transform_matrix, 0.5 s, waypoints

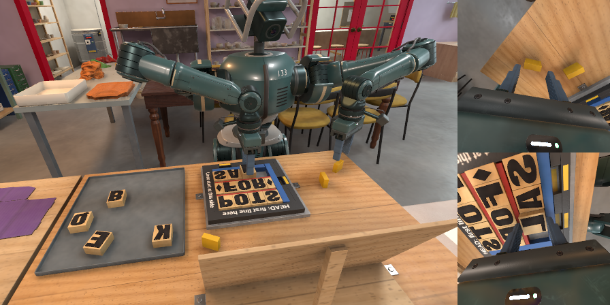R 338 -97 59, 0 -1 -100, -100 -2 0, 49. L 328 208 69, 0 0 -100, 57 -82 0, 52. Base. Camera 978 -230 482, -86 10 -50, 13 99 -2
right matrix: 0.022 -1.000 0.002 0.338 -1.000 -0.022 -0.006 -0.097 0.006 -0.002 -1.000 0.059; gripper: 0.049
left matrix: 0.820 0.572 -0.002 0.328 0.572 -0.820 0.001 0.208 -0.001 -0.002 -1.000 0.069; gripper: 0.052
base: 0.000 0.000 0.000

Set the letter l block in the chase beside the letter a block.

right matrix: 0.023 -1.000 0.003 0.337 -1.000 -0.023 -0.005 -0.100 0.005 -0.003 -1.000 0.044; gripper: 0.064
left matrix: 0.820 0.572 -0.002 0.328 0.572 -0.820 0.001 0.208 -0.001 -0.002 -1.000 0.068
